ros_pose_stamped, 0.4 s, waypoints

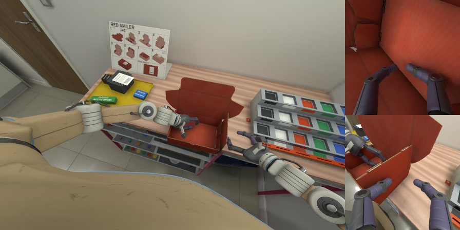R 381 -171 992, 66 55 -50, 64 -77 0, 49, tips 0 -32 145, 0 33 147. L 430 11 904, 38 -56 -74, -41 61 -68, 18, tips 0 16 144, 0 -19 146. Base. Head 17 57. Camera 76 19 1531, 52 16 -84, 29 -96 0
right_pose: {position: {x: 0.3812, y: -0.1706, z: 0.9920}, orientation: {x: -0.815, y: -0.294, z: -0.469, w: 0.169}}
right_gripper: {position: 0.0487}
right_thumb: {thumb_x: 0.0000, thumb_y: -0.0324, thumb_z: 0.1451}
right_index: {index_x: 0.0000, index_y: 0.0329, index_z: 0.1468}
left_pose: {position: {x: 0.4305, y: 0.0115, z: 0.9042}, orientation: {x: -0.271, y: 0.891, z: -0.346, w: 0.110}}
left_gripper: {position: 0.0184}
left_thumb: {thumb_x: 0.0000, thumb_y: 0.0157, thumb_z: 0.1437}
left_index: {index_x: 0.0000, index_y: -0.0193, index_z: 0.1461}
base: {forward: 0.0000, left: 0.0000, turn_left: 0.000}
head: {pan: 0.299, tilt: 0.999}

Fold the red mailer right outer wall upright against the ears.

right_pose: {position: {x: 0.3891, y: -0.1331, z: 0.9875}, orientation: {x: -0.874, y: -0.213, z: -0.424, w: 0.108}}
right_gripper: {position: 0.0508}
right_thumb: {thumb_x: 0.0000, thumb_y: -0.0345, thumb_z: 0.1463}
right_index: {index_x: 0.0000, index_y: 0.0327, index_z: 0.1468}
left_pose: {position: {x: 0.4275, y: 0.0136, z: 0.8883}, orientation: {x: -0.271, y: 0.893, z: -0.342, w: 0.107}}
left_gripper: {position: 0.0573}
left_thumb: {thumb_x: 0.0000, thumb_y: 0.0547, thumb_z: 0.1487}
left_index: {index_x: 0.0000, index_y: -0.0193, index_z: 0.1460}
